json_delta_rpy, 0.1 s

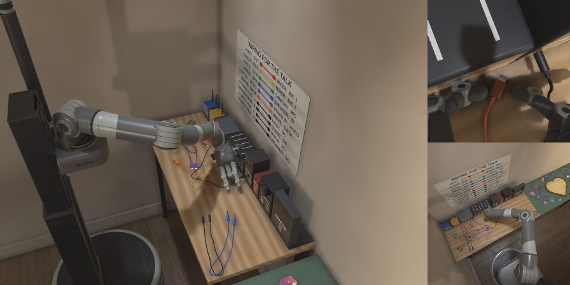R 736 -63 8, 36 -24 -90, -40 -91 8, 32, tips 0 -29 158, 30 125 157, 0 27 160, -30 122 160. Base. Camera 155 -1349 1382, 26 72 -64, 94 -35 -1

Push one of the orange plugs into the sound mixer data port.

{"arm": {"grip": 0.19, "thumb": {"thumb_x": 0.0, "thumb_y": 3.6, "thumb_z": -0.1}, "middle": {"middle_x": 0.0, "middle_y": -2.6, "middle_z": 0.0}}}
